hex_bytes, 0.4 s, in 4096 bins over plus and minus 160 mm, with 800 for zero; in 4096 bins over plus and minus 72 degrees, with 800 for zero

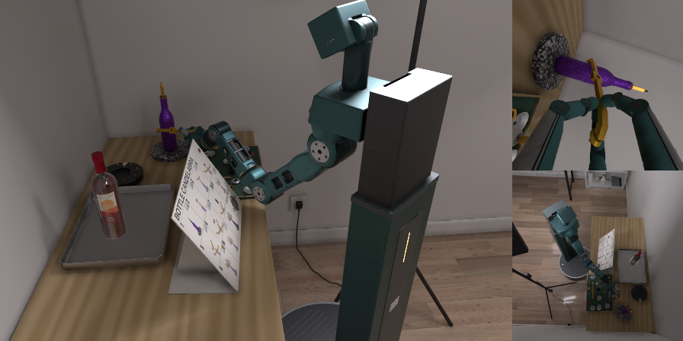R -293 745 1512, -61 6 79, 15 -97 19, 4, tips 0 -7 150, 13 7 151, -8 4 149. Base. Camera 901, -1 52 85, 100 2 0

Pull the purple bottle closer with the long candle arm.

7858247B8800800800DD38008008008008008007F77FE80E801800801
